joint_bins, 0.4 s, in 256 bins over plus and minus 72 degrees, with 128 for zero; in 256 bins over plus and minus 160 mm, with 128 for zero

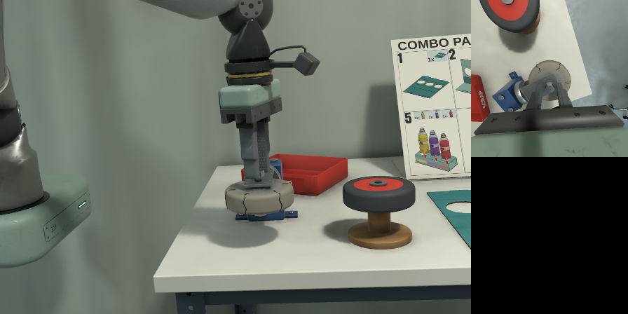R joints 64 46 69 99 -46 68 -143, 532 -160 115, 0 0 -100, -33 -94 0, 28. Torso joints 483. Camera 599 -936 304, -12 97 -22, 99 11 -8

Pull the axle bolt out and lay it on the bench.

119 117 110 128 144 119 202 64 129
